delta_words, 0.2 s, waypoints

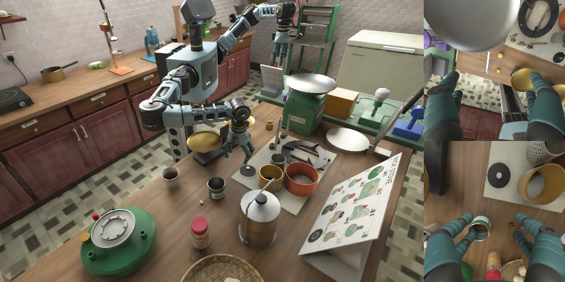R 76 630 708, -1 100 0, 87 1 -49, 67, tips 18 -42 131, 19 41 131, -19 42 131, -19 -42 131. L 333 396 1193, 0 100 0, -39 0 -92, 112, tips 19 66 131, 19 -66 131, -19 -66 131, -19 66 131. Base. Camera 815, -3 61 79, 100 5 0

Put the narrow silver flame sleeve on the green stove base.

R right 83 down 10 away 31 ccw 14 open 1t500500500i500500500r500500500 L right 0 tipaway 0 B500500500
